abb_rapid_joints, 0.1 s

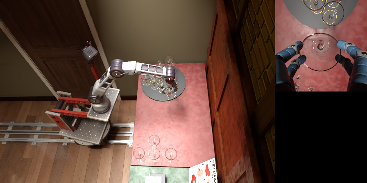R joints -13 32 77 8 74 -16, 905 169 262, -7 12 -99, 90 44 -1, 73, tips 19 -47 147, 18 42 147, -18 42 146, -18 -45 147. Torso joints 312. Base. Camera 1168 -876 1852, -27 50 -82, 95 28 -13
MoveAbsJ [-12.8,31.8,76.7,7.8,74.0,-15.5], vmax, fine, tool0;
g_MoveTo 73.0;
Set_thumb [18.6,-47.2,146.9];
Set_index [18.4,41.8,146.6];
Set_middle [-18.4,41.6,146.4];
Set_ring [-18.4,-44.8,146.5];
Set_torso [312.2];
Set_base [0.0,0.0,0.0];

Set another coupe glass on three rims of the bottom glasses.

MoveAbsJ [-18.1,32.5,75.5,8.1,74.4,-17.6], vmax, fine, tool0;
g_MoveTo 58.1;
Set_thumb [18.5,-38.1,146.7];
Set_index [18.4,26.6,144.9];
Set_middle [-18.4,25.7,144.9];
Set_ring [-18.4,-25.0,144.5];
